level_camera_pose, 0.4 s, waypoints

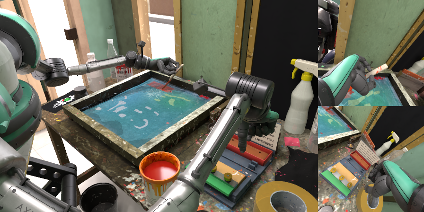R 187 400 481, -1 100 1, 56 0 83, 18, tips 15 23 124, 15 70 126, 6 43 74, -10 40 66, -22 39 59. L 52 455 1055, 71 47 -53, -63 9 -77, 4, tips 18 -33 107, 18 -60 108, 7 -45 62, -10 -43 56, -22 -42 51. Base. Camera 597, -3 51 86, 100 7 0
R547600370499600501556500583018t500500500i500500500m500500500r500500500l500500500 L513614514571547447437509423004t500500500i500500500m500500500r500500500l500500500 B500500500

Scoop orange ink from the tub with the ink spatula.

Rl501500500 L501613525572545447437509423000t501488494i502512493m500501501
